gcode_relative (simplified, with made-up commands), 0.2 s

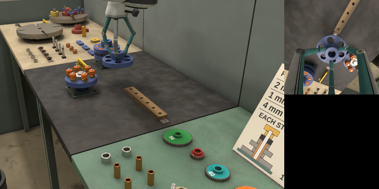R 557 -97 128, -1 0 -100, -96 29 1, 41, tips 0 -27 198, 24 14 199, -23 13 198. Base. Camera -206 -974 524, 64 63 -44, 70 -71 1

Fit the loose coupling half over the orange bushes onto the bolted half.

G91 G1 X-2.7 Y1.2 Z1.1 A0.0 B0.0 C0.0 S58.8
M100 (base) -18.1 3.2 0.1
